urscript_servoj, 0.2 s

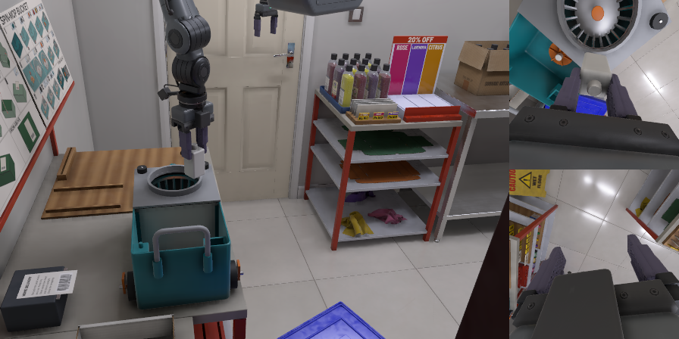R joints 101 49 -118 95 -70 6 135, 502 -329 389, 0 0 -100, 0 -100 0, 94. L joints -10 112 -109 119 28 -4 -98, -84 554 300, 0 -1 -100, 3 -100 1, 39. Torso joints 754. Base. Camera -875 1177 795, 60 -64 -48, -72 -70 4
servoj([1.7671, 0.8561, -2.0639, 1.6627, -1.2173, 0.0974, 2.3638]) # right
rq_move(0) # right
servoj([-0.1766, 1.9612, -1.9055, 2.0854, 0.4827, -0.0618, -1.7189]) # left
rq_move(149) # left
set_torso([0.754])
set_base([0.000, 0.000, 0.0000])

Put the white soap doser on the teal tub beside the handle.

servoj([-0.2138, 1.8944, -2.0318, 1.9781, 0.6450, -0.0080, -1.8808]) # left
rq_move(162) # left
set_base([0.000, 0.000, 0.0001])
